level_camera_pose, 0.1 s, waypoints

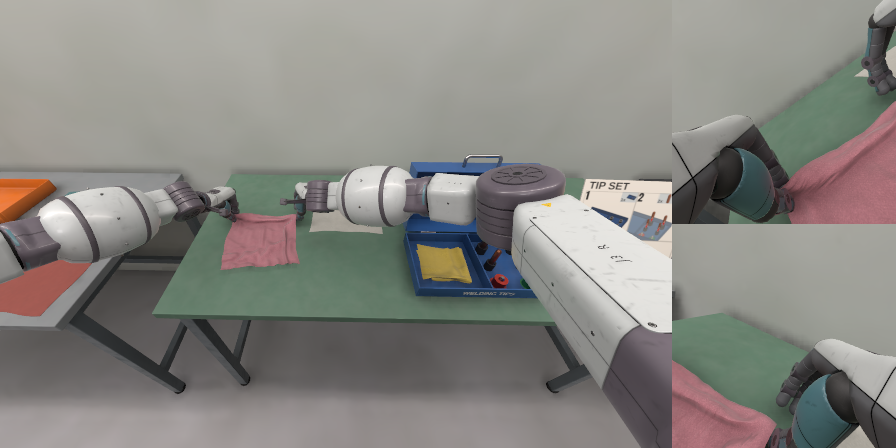R -136 613 704, -28 95 17, -11 -21 97, 29, tips 21 34 153, 30 83 154, 6 83 155. L -367 613 679, 2 98 21, -10 21 -97, 0, tips 20 -49 154, 26 -66 155, 6 -61 154. Base. Head 0 44. Camera 646, 0 69 72, 100 0 0
R466653426472595517489479597029t500500500i500500500m500500500 L408653420502598521490521403000t500500500i500500500m500500500 B500500500 E500500

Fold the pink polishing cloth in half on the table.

R470652428 Lt504472489i503521491m501506497 B501500500 E497500
